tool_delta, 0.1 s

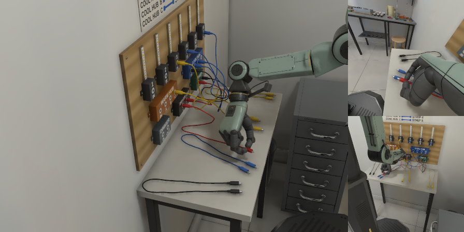R 193 746 952, 33 91 -24, -70 6 -71, 0, tips 23 44 128, 25 68 131, 8 54 75, -14 52 67. Base. Camera 780, -3 53 85, 100 6 0

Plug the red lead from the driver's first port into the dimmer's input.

R507506486499500519500t501510495i501490494m500500500r500499500 B500500500
